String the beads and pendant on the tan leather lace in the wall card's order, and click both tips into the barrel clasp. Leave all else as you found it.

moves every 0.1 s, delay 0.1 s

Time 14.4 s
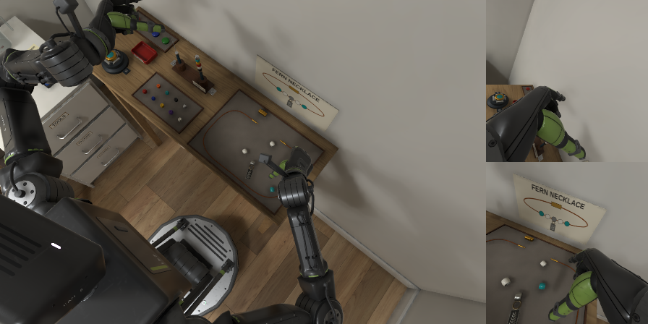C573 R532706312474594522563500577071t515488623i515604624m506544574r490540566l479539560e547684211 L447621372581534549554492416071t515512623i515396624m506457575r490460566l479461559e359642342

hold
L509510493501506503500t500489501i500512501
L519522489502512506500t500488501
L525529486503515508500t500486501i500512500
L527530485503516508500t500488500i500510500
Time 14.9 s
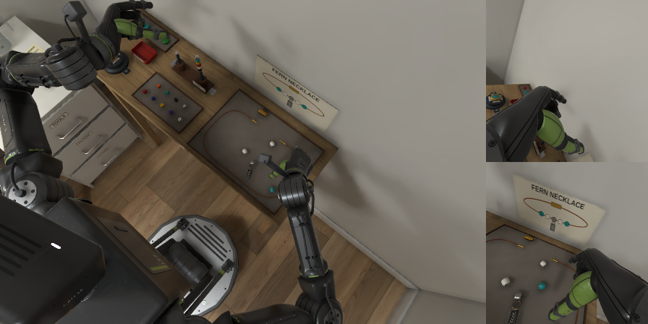C573 R532706312474594522563500577071t515488623i515604624m506544574r490540566l479539560e547684211 L452627369583538540545496411054t515501624i515408626m506457575r490460566l479461559e359644342

L528531484503517508500t500487500i500512500
L528532484503517508500t500488500i500512500
L528532484503517508500t500489500i500511500
L528532484503517508500t500490500i500511500e506508503
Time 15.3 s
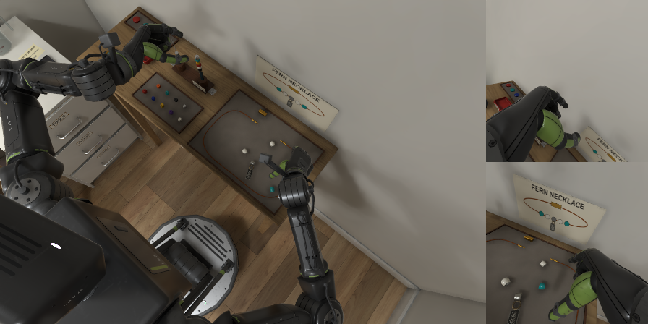C573 R532706312474594522563500577071t515488623i515604624m506544574r490540566l479539560e547684211 L463640364586546523524504403034t515488624i515421626m506457575r490460566l479461559e360648343

L528531485504517508500t500491500i500506500e509506503
L528531485504517509500t500499500i500502500
L528531485503517509500t501491498i501513497m500500498r500500498l500500499
L529533484503517508500t500497500i500502500m500499500r500500499l500500501
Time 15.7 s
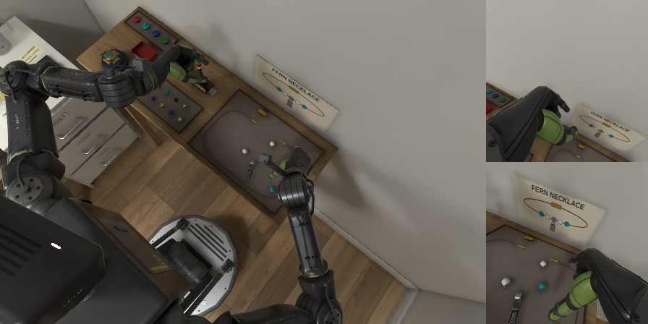C573 R532706312474594522563500577071t515488623i515604624m506544574r490540566l479539560e547684211 L475654357582556505498511401019t515478625i515430626m506457575r490460566l479461559e364651344

L529531484503517508500t501486497i502513497m500500499r500500499l500500499
L528531484503517508500t499501501i499496501m500500501r500500501l500500501
L528531485503517508500i499495501
L529531485503517508500
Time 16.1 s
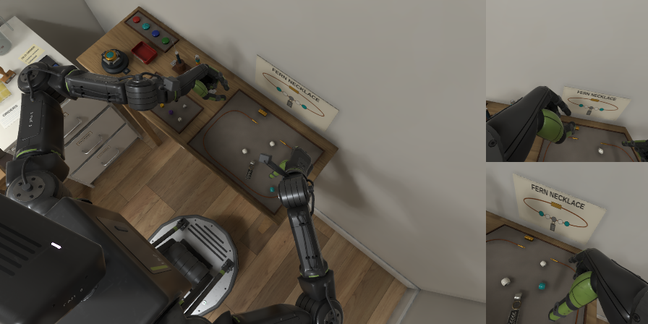C573 R532706312474594522563500577071t515488623i515604624m506544574r490540566l479539560e547684211 L488669350573567487472513405005t516468623i517440624m506457574r490460565l479461559e372656346

L530531484503517509500e529504505
L529532484503516509500e532502504
L529531484504516508500e531503503
L529531484504517508500
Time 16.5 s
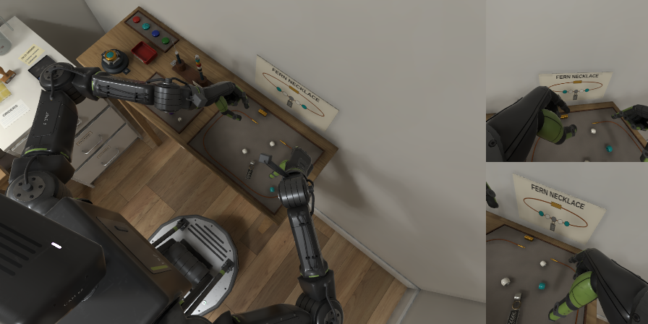C573 R532706312474594522563500577071t515488623i515604624m506544574r490540566l479539560e547684210 L500684344559576473447511416014t515474625i515433626m506457574r490460566l479461560e384658348

L529531484503517508500
L530531484503516508500
L530532484504516508500
L528530484504516508500
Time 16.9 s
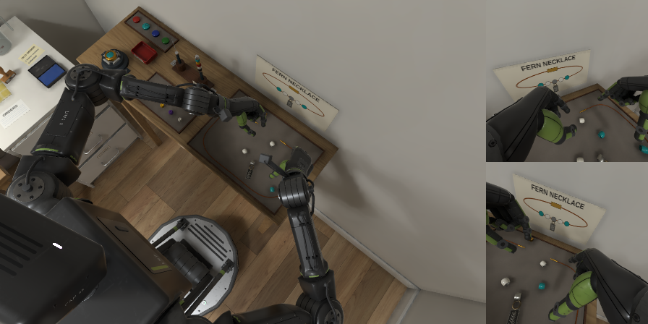C573 R532706312474594522563500577071t515488623i515604624m506544574r490540566l479539560e547684211 L515700336538585463425506434014t515474625i515433626m506457574r490460566l479461560e404660348

L523526487503514507500
L518519490502511505500
L509510494
hold
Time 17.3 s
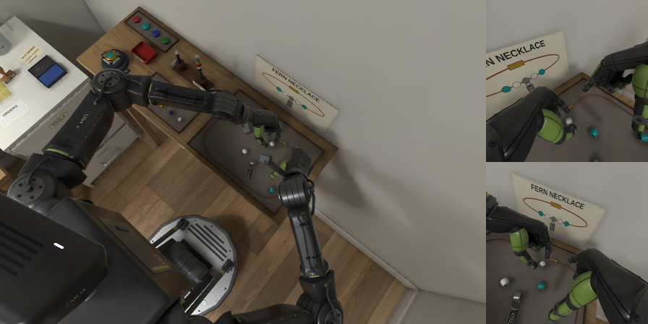C573 R532706312474594522563500577071t515488623i515604624m506544574r490540566l479539560e547684210 L523710332524589461414500449014t515474625i515433626m506457574r490460566l479461560e414662345

L498499499501500500500
hold
L499499500500500500500
hold
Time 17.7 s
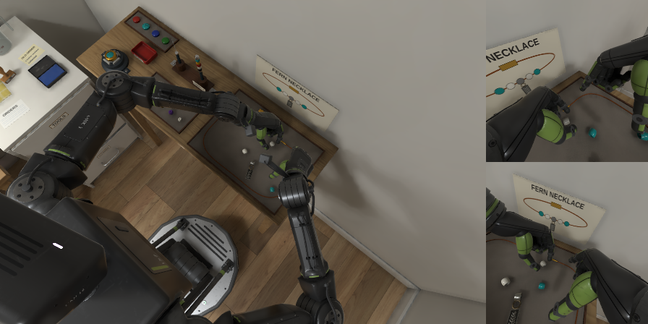C573 R532706312474594522563500577071t515488623i515604624m506544574r490540566l479539560e547684210 L524711331522589461413500450014t515474625i515433626m506457574r490460566l479461560e416662345

hold
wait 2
L498498499
hold
L498498499
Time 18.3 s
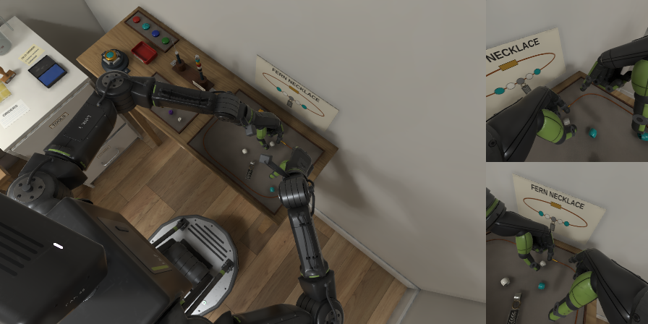C573 R532706312473594522563500577071t515488623i515604624m506544574r490540566l479539560e547684210 L524711331522589461413500450014t515474625i515433626m506457574r490460566l479461560e415662345

hold
hold
hold
L501505505500499500500e503500499
L503512509500498500500e504502498
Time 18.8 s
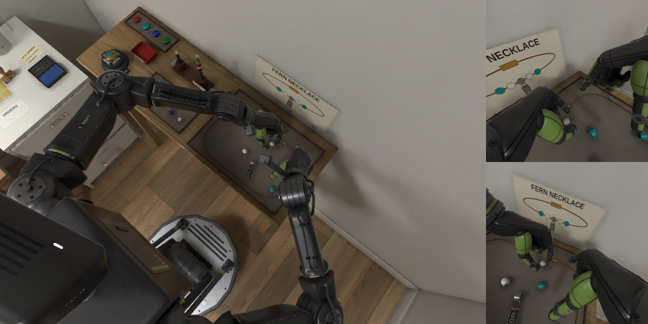C573 R532706312473594522563500577071t515488623i515604624m506544574r490540566l479539560e547684210 L524712332523589461414500450015t515474625i515433626m506457574r490460566l479461560e416662345

L503516509
L501517505500499500500
L500513502
L498510500
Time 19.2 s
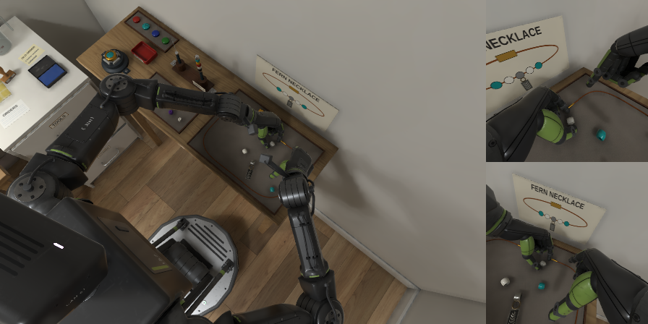C573 R532706312474594522563500577071t515488623i515604624m506544574r490540566l479539560e547684210 L525717335524589461415500448016t516475625i516433625m506457574r490460566l479461560e417664344

hold
hold
L497504498i499500500
L496500496t497498499i499499500
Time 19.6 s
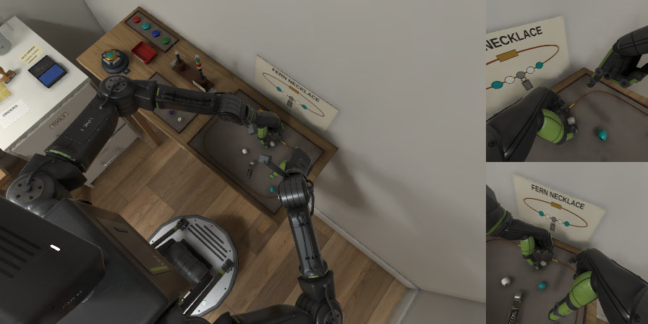C573 R532706312474594522563500577071t515488623i515604624m506544574r490540566l479539560e547684211 L525717335524589461414500448016t517475625i516432625m506457574r490460566l479461560e417664344

L496500497
hold
Li499501500
hold
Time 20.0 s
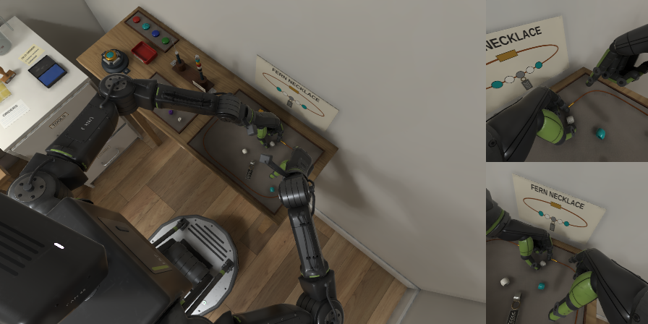C573 R532706312473594522563500577071t515488623i515604624m506544574r490540566l479539560e547684210 L525717334524589461415500448014t514473624i515431626m506457574r490460566l479461560e416664344

hold
L498501499t501501500i500502499
Lt501497501i500507500
Li501506500
Li500506500
Lt500495500i501507500
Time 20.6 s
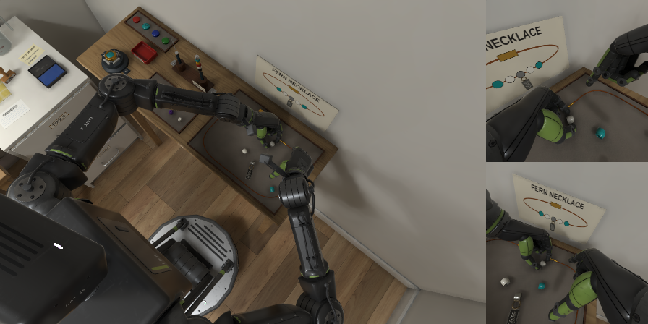C573 R532706312474594522563500577071t515488623i515604624m506544574r490540566l479539560e547684210 L524717334524589461415500448011t515472625i515435626m506457574r490460566l479461560e416664344

Lt500495500
Lt500494500i501506500
Li500502499
Lt500494498i501506498m500500499r500500499l500500499
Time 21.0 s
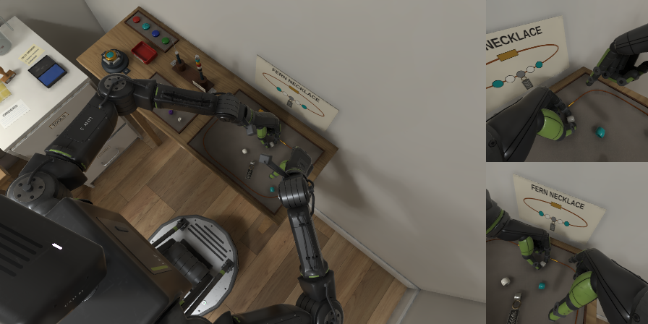C573 R532706312474594522563500577071t515488623i515604624m506544574r490540566l479539560e547684211 L524717334523589461415500448005t516469625i516442626m506457574r490460566l479461560e416664344

Lt500490496i502510496m500500497r500500497l501500497
Lt500487496i502513496
Lt500487496i502512496m500500497r500500497l501499497
Lm500500497r500500497l501500497
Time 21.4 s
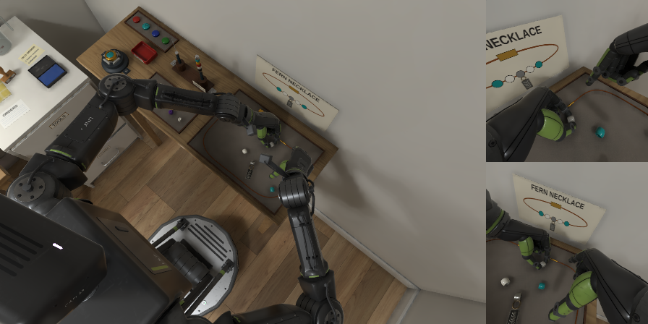C573 R532706312473594522563500577071t515488623i515604624m506544574r490540566l479539560e547684211 L524717334523589461415500448004t516468625i516443625m506456572r490460564l479461558e416664344

L499498500m500500497r500500497l500500498
L498487502500497499500m500500497r500500497l500500498
R500500502 L496475506499494497500t500489497i501510497m500500497r500500497l500500498
R503506512498501498500 L493477511498490496500t500493498i500506498m500500497l500499498
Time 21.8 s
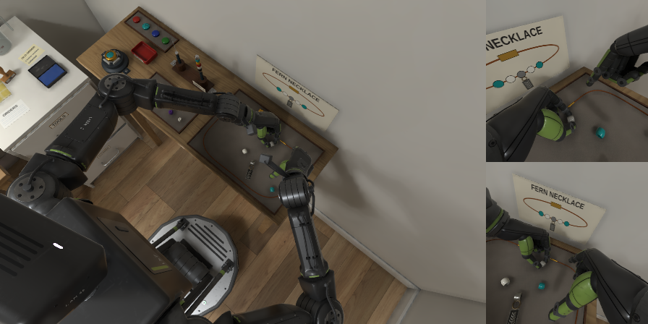C573 R532706312473594522563500577071t515488623i515604624m506544574r490540566l479539560e547684211 L524715335524589462415500447003t515468624i517443626m506456568r490460560l479461555e416663345

R507514524497501496500 L491486516497485495500t501494499i500505498r500499499
R510520534496501494500 L491495519496483494500r499498500l500499500
R511522537495501494500 L491499520496483493500i501506498
R510519531496501494500 L491500519496483493500m500500501
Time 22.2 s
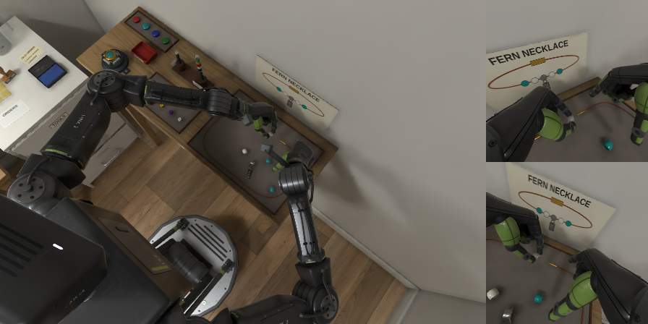C573 R535712321478596518564500577071t515488623i515604624m506544574r490540566l479539560e544685220 L522709341538585464428503431004t515468625i516442626m506456566r490459558l479460553e409663346

R507514522498501496500 L491499516496484494500e489511499
R503506511499501498500 L494498509498490496500e493504500
R501501502 L498498502e499501500
Ri500502499
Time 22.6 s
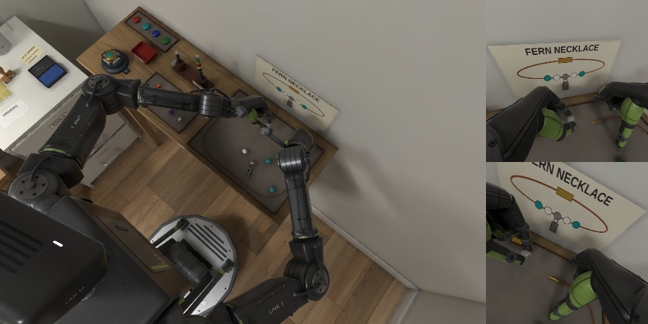C573 R539718331484598514565500576071t515488623i515604624m506544574r490540566l479539560e540685230 L519709349552580470444505417004t515468625i516442626m506456566r490458559l478459553e403668346

hold
Ri500503499
hold
Ri500504498
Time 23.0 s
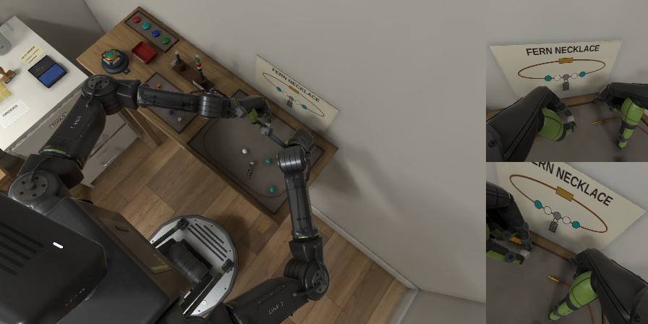C573 R539718331484598514565500576071t515488623i516604624m506544574r490540566l479539560e540685230 L519709348552580470444505417004t515468625i516442626m506456566r490458559l478459553e403668346

Ri499503499
L500499498
hold
Ri500501500 L500499498
Ri500499500
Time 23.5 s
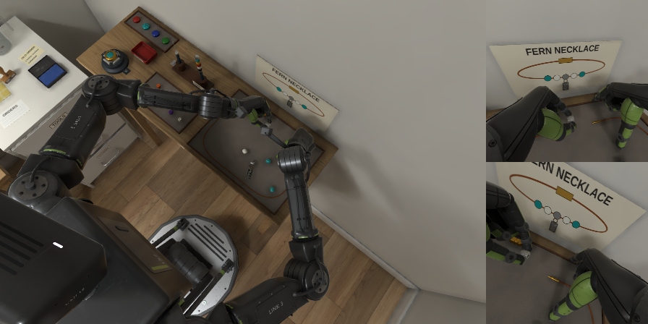C573 R539718331484598514565500576073t515488623i515607623m506544574r490540566l479539560e540685230 L519709348552580470444505417004t515468625i516442626m506456566r490458559l478459553e404668346

hold
hold
hold
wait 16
R502504497500496499500
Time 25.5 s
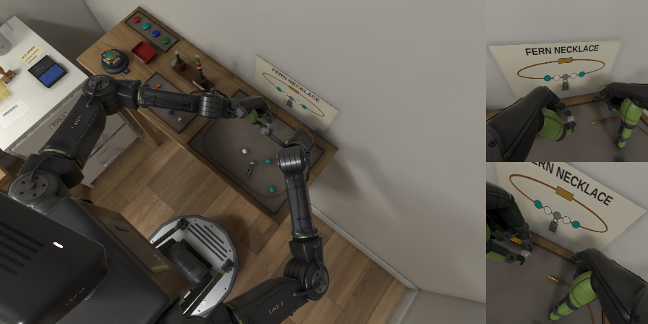C573 R539718331484598514565500576072t515488623i515606623m506544574r490540566l479539560e540685230 L519709348552580470444505417004t515468625i516442626m506456566r490458559l478459553e404668346

R504510495500492499500
R504513495500493500500
R503516495499496500500
R502518496t494501500i500499501
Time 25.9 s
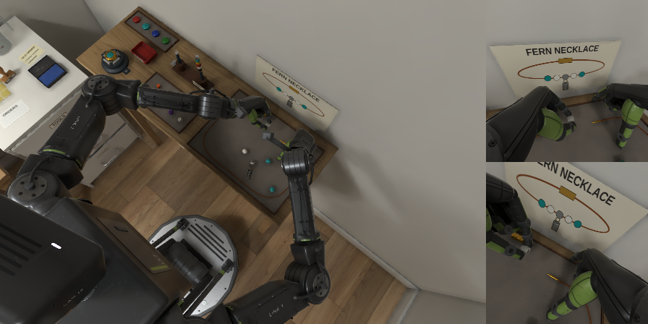C573 R540719330484598514559498581073t521487623i515606623m506544574r490540566l479539560e541685228 L519708348552580470444505417004t515468625i516442626m506456566r490458559l478459553e404668346

R501520496498499500500t492502500
R501521495t490502500
Rt489503500
R500521495t489504501
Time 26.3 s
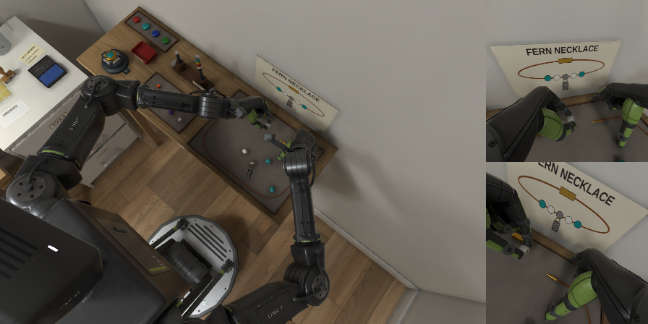C573 R540719331483598515558497582074t522485622i515606624m506544574r490540566l479539560e541685228 L519708348552580470444505417004t515468625i516442626m506456566r490458559l478459553e404668346

Rt488504501
R500519495t486505501
R500509495t485505500i501499500 L501500500
R500499494t484505500
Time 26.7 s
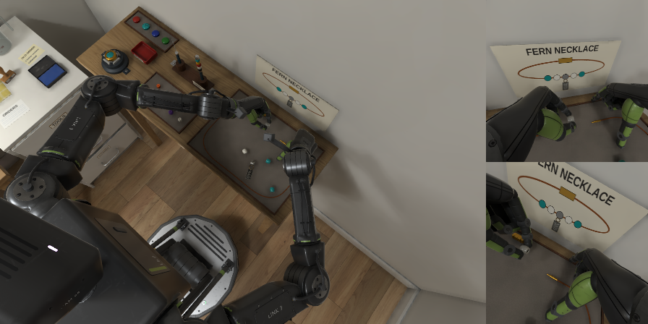C573 R540719330483598514558498581073t519487623i515607623m506544574r490540566l479539560e541685228 L519709348552580470444505417004t515468625i516442626m506456566r490458559l478459553e404668346

R496493494t485505500e504494497
R491490493i500497501
R491491494t499501500i499498501
Rt508497500i499500500
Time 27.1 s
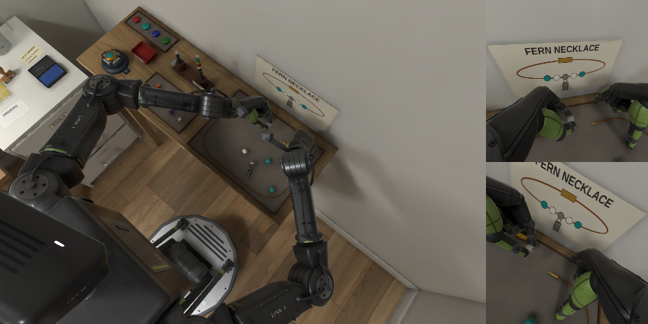C573 R538717328484598512558499582068t504492623i516605624m506544574r490540566l479539560e543684227 L520709348552580470444505417004t515468625i516442626m506456566r490458559l478459553e404668346

Rt510496500i499501500
Rt508497500
hold
hold
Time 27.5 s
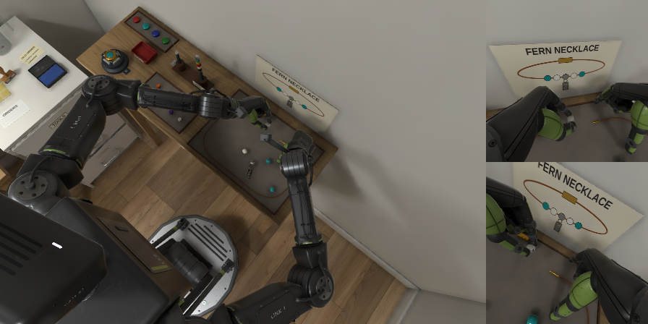C573 R538717328484598512558499582072t514488623i515606624m506544574r490540566l479539560e543684227 L519709348552580470444505417004t515468625i516442626m506456566r490458559l478459553e404668346

Rt500516502i500489502
Rt500517500
Rt500513497i500487499
Rt500508492i500489492
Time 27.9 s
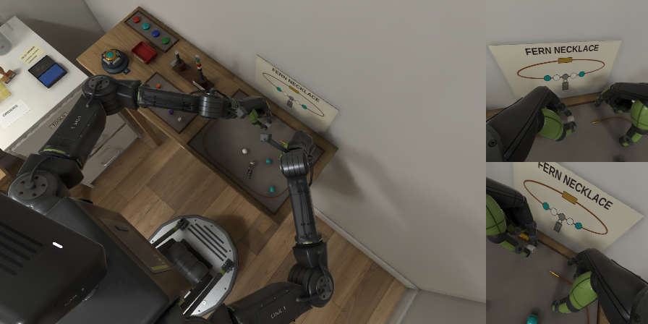C573 R538717328484598512558499582049t515504623i515593625m506544574r490540566l479539560e543684227 L519709348552580470444505417004t515468625i516442626m506456566r490458559l478459553e404668346

Rt501511485i500488486
Rt501511486i501489485
Rt501511490i501490490
Rt501516496i501490496
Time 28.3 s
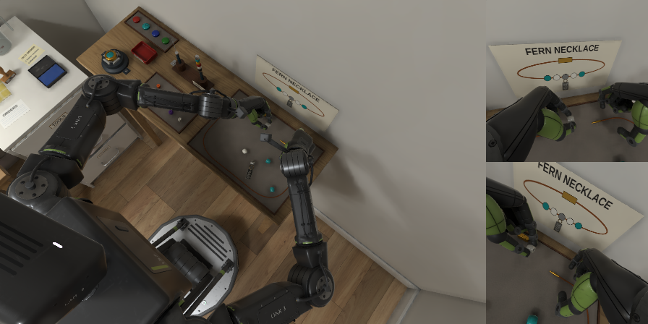C573 R538717328484598512558499582029t516516609i516577610m506544574r490540566l479539560e543684227 L519709348552580470444505417004t515468625i516442626m506456566r490458559l478459553e404668346

Rt501513499i501489499
Rt501507500i501489500
Ri501495500
Rt500502500i500496500
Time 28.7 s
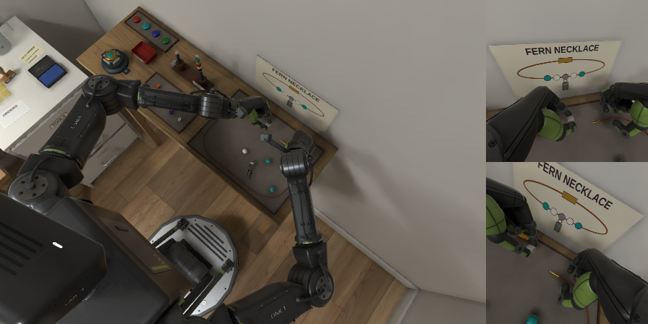C573 R538717328484598512558499582009t517530607i518564608m506543574r490540566l479539560e543684227 L519709348552580470444505417004t515468625i516442626m506456566r490458559l478459553e404668346

Rt499495499i500497499m500500499r500500499l500500499
Rt500499500i500498500m501500500r500500499l500499500
Rt500499499i500499499m500500501
Rt501504499i501497499m500500499r500500499l500500499
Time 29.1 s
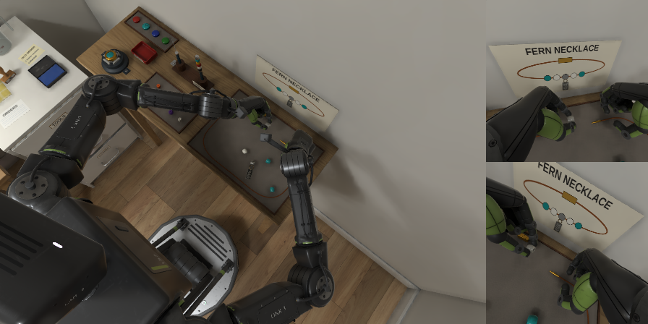C573 R538717328484598512558499582009t517528606i518562608m507543574r490540566l479539560e543684227 L519709348552580470444505417004t515468625i516442626m506456566r490458559l478459553e404668346

Rt501500500i500499500m499500500r500500501l500501500
Rt500502500i500498500m500500499r500500499l500500499
Rt500501501i500502501m500500501r500500501l500500501
hold
R499500499
hold
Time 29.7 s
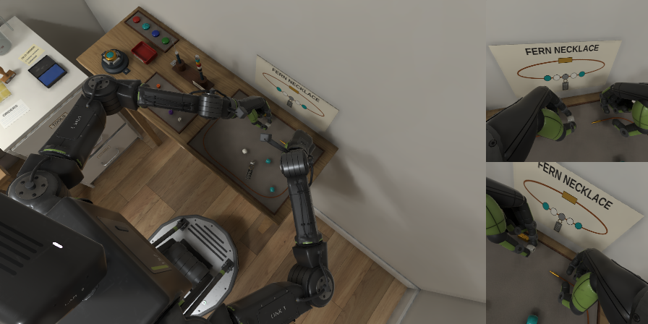C573 R538717328484598512558499582006t518532607i518562608m506543574r490540566l479539560e543684227 L519709348552580470444505417004t515468625i516442626m506456566r490458559l478459553e404668346

Ri499500500
hold
R500500499
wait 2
R499500499
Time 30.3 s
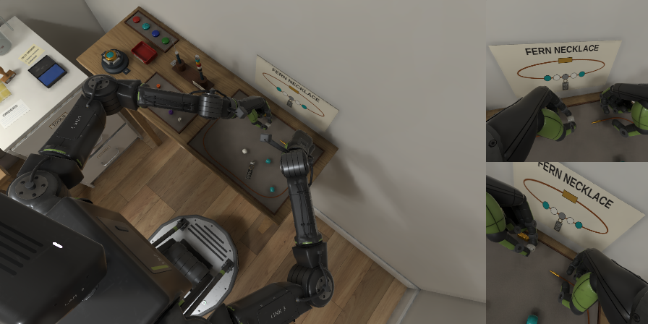C573 R538717328484598512558499582006t518532607i518562608m506543574r490540566l479539560e542684227 L519709348552580470444505417004t515468625i516442626m506456566r490458559l478459553e404668346

hold
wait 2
R499500500
hold
Lt502494498i501505498r500500501l501500501
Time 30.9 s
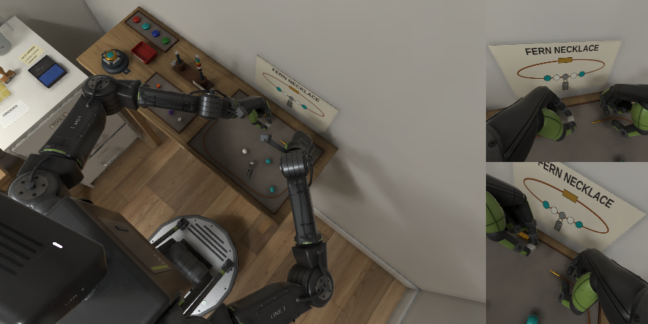C573 R538718328484598512558499582006t518532607i518562608m506543574r490540566l479539560e542684227 L519709348552580470444505417004t515468625i516442626m506456566r490458559l478459553e404668346

hold
hold
R500500499
hold
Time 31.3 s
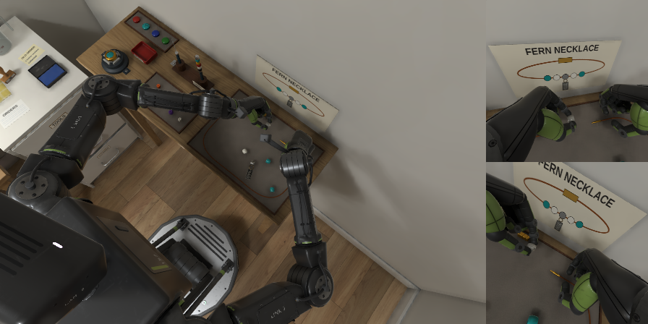C573 R538718328484598512558499582006t518532607i518562608m506543574r490540566l479539560e542684227 L519709348552580470444505417004t517468624i516442625m506456567r490459560l479459554e404668346

R499500499
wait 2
R499499499
Lt499495499
hold
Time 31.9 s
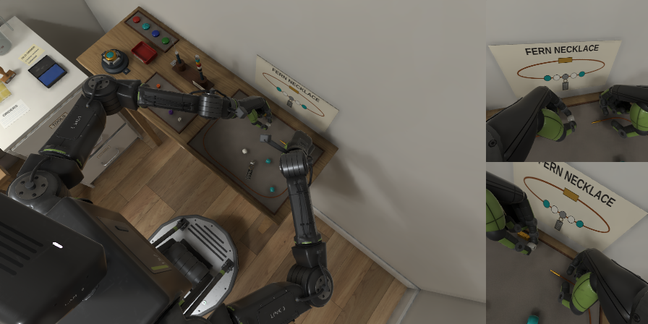C573 R538718328484598512558499582006t518532607i518562608m506543574r490540566l479539560e542684227 L519709348552580470444505417004t517468624i516442625m506456567r490458560l479459554e404668346

hold
R503504502500501501500
R506510505500503501500
R505512505
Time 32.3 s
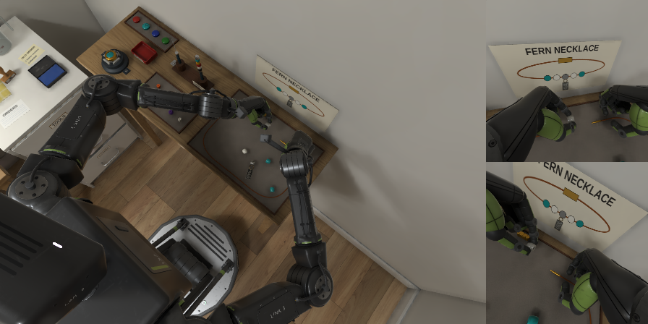C573 R539720329483598512558500581006t518532607i518562608m506543574r490540566l479539560e541685228 L519709348552580470444505417004t516468624i516442625m506456567r490459560l479459554e404668346

R502511503500502500500
R501508501
R500506499
R500506499
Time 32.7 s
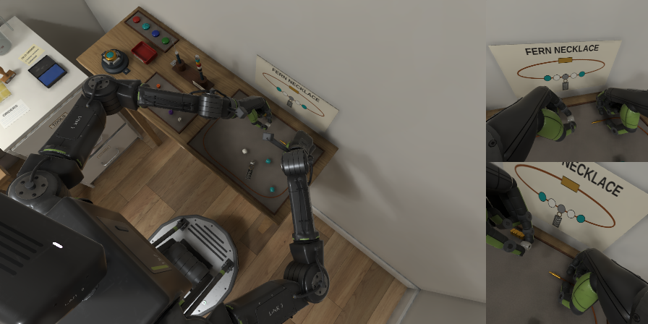C573 R540723331483598513560500580006t518532606i518562608m506543574r490540566l479539560e540686228 L519709348552580470444505417004t516468624i516442625m506456567r490459560l479459554e404668346

hold
hold
R499502498
R499499497
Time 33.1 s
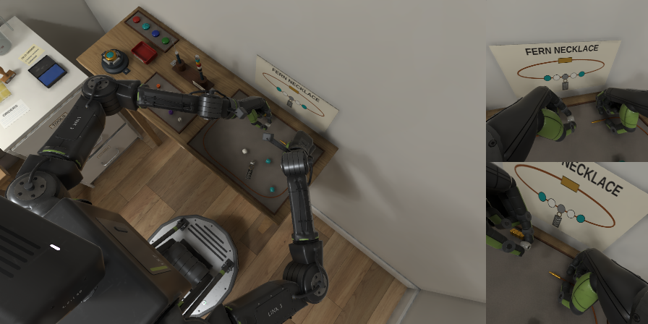C573 R540723331483598513560500580006t518532605i518562607m506543574r490540566l479539560e540686228 L519709348552580470444505417004t516468624i516442625m506456567r490459560l479459554e404668346

R499500497t499499502
R499502498
hold
hold
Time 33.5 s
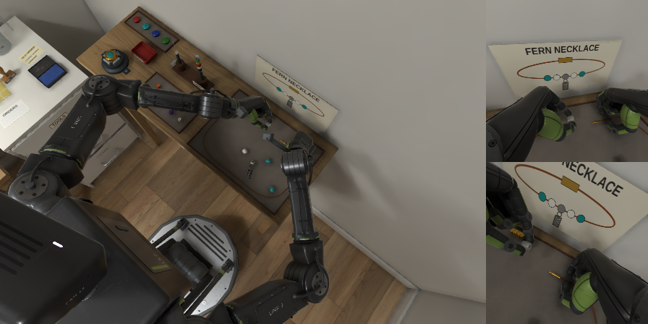C573 R540723331483598513560500580005t518532606i518562608m506543574r490540566l479539560e540686228 L519709348552580470444505417004t516468624i516442625m506456567r490459560l479459554e404668346

hold
Rt500503501i501495500
Rt500504500
Ri501495500
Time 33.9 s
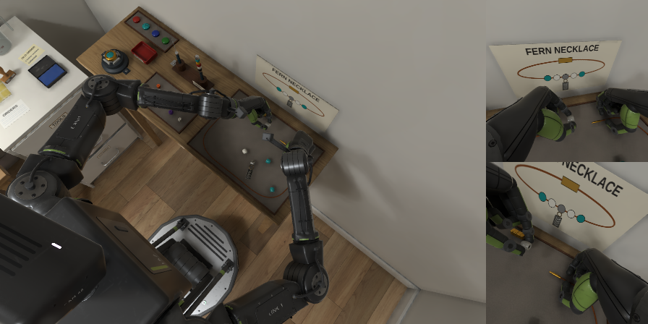C573 R539723330483598513560500580003t518534606i518560608m506543574r490540566l479539560e540686228 L519709348552580470444505417004t516468624i516442625m506456567r490459560l479459554e404668346

Ri500495500
Ri500495500
R499502498t499501500i500495500
Rt500497501i501496500
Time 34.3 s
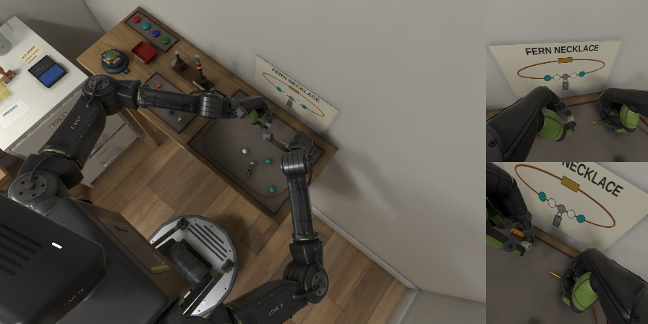C573 R540723331483598513560500580000t518537606i519553608m506543574r490540566l479539560e540686228 L519709348552580470444505417004t516468624i516442625m506456567r490459560l479459554e404668346

Ri501496500
Ri501496499
Rt500501500i500499500
Rt500504499i500498498m500500498r500500498l500500498
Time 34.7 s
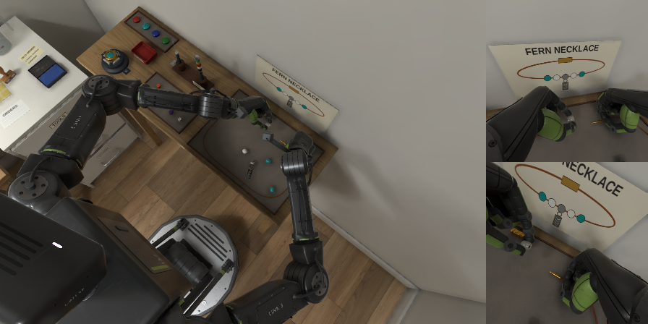C573 R540723331483598513560500580000t518536605i520549607m506543574r490540566l479539560e540686228 L519709348552580470444505417004t516468624i516442625m506456567r490459560l479459554e404668346

Rt500507498i500496497m500500497r500500497l501500497
Ri501495497m500500497r500500497
Rm500500497r500500497l501501497
R500501498m500500497r500500497 L501499499501500500500
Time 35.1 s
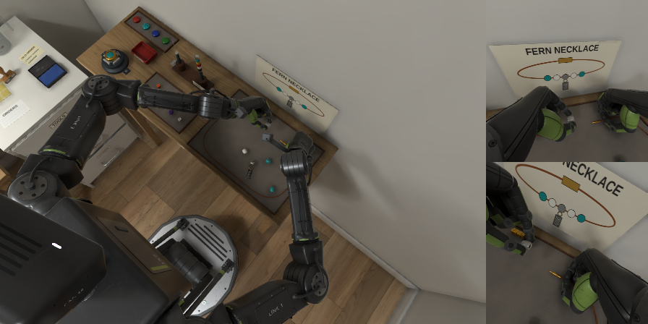C573 R539723330483598513560500580000t518538605i521550607m506543571r490540563l479540557e540686228 L519709348552580470444505417004t516468624i516442625m506456567r490459560l479459554e404668346

R500496499501500504500m500500497r500500497l500500498 L504499495507500498500
R500490499503501508500m500500497r500500497l500500498 L507500490513500496500
R501487498505502510500m500500497l500500498 L509501487516499495500t500493498i500506498
R500489497506503512500t500503499i499496498m500500497r500501498l500501498 L509501487517499495500t500494499i500506499
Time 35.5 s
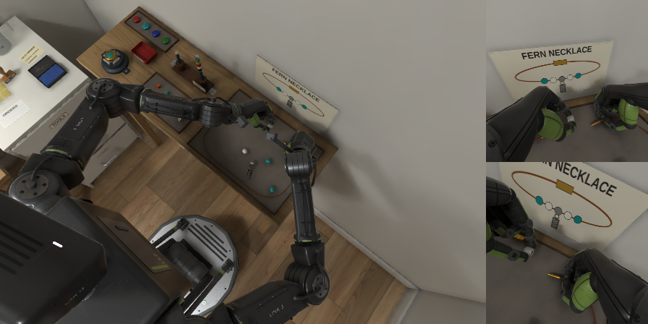C573 R539721330476596516561502579000t519538606i521550608m506543567r490540559l479540554e541686227 L522709346555581480445518419004t516468624i516442625m506456567r490459560l479459554e405670345

R500492498506503513500t499502499i498497498m500501498 L507505489514499495500t500494498
R500493499506502512500i499497498m500501500r499502500 L506509491511500496500
R500495499504501507500t500503499l500500501 L503507495506500498500
Rm500500502
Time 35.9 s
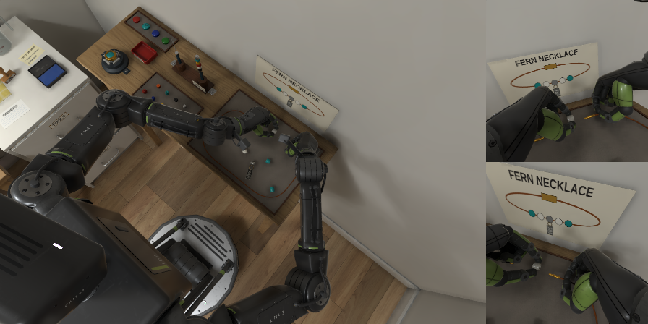C573 R539718330460588525563507577000t518538606i519550608m506544565r490541558l479541553e541688224 L525712343559580496447536423003t516467624i516441626m506456567r490459560l479459554e408678342

Rr500500501
hold
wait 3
L499499500
R498499500 L499500501
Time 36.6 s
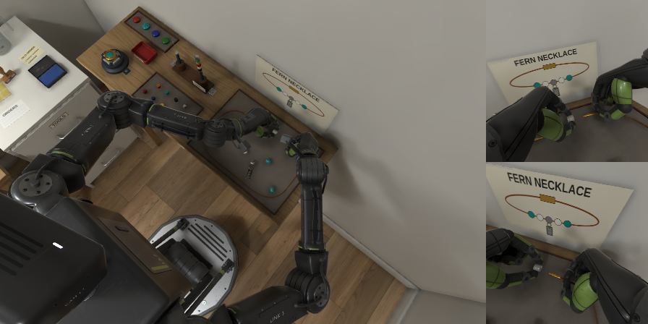C573 R539718330460588525563507577000t518538606i519550608m506544567r490542559l478541554e541688223 L525712343560580497447536423003t516467624i516441626m506456567r490459560l479459554e408679341

hold
L499499500
hold
Lt500496499i501507497
L499498499501500500500
